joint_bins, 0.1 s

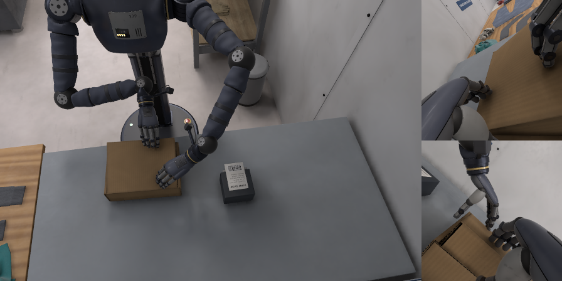R joints 43 12 -86 112 -21 -93 76, 468 64 127, 48 0 -88, 87 14 47, 58, tips 14 11 124, 21 84 125, 4 83 125, -13 83 121, -27 86 109. L joints 88 35 -122 72 -18 29 102, 608 122 97, 1 -22 -98, -41 89 -20, 93, tips 15 7 125, 21 -101 125, 4 -102 125, -13 -102 122, -28 -101 104. Torso joints 799. Base. Camera 1089 205 1196, -49 7 -87, 9 100 3

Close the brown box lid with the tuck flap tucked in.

127 128 128 128 129 128 128 153 128 128 128 128 128 128 128 128 128 128 128 128 128 128 128 128 128 128 128 128 128 128 238 128 128 128 128 128 128 128 128 128 128 128 128 128 128 128 128 128 128 128
